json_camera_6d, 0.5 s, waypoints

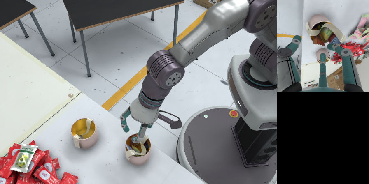R -12 110 728, -31 70 65, -74 25 -62, 53, tips 0 -61 123, 17 10 123, -17 10 123. Camera 751, 0 -60 -80
{"arm": {"position": [-0.012, 0.110, 0.728], "rotation": [0.598, 0.672, -0.438, -0.740, 0.251, -0.625], "gripper": 0.053, "thumb": [0.000, -0.061, 0.123], "index": [0.017, 0.010, 0.123], "middle": [-0.017, 0.010, 0.123]}}

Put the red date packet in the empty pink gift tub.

{"arm": {"position": [-0.006, 0.121, 0.751], "rotation": [0.578, 0.676, -0.456, -0.766, 0.258, -0.589], "gripper": 0.053, "thumb": [0.000, -0.061, 0.123], "index": [0.017, 0.010, 0.124], "middle": [-0.017, 0.010, 0.124]}}
